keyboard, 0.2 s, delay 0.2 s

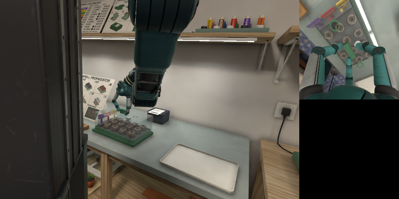R -117 281 879, -7 98 17, 100 8 -3, 43, tips 0 -29 153, 25 14 152, -28 16 153. Base. Camera 421, 2 24 97, 100 -7 0

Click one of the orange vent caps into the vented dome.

> a43 r5 s17 k3 e2 l1 x26 thumb 0 6 -2 index -8 -6 -4 middle 10 -6 -5
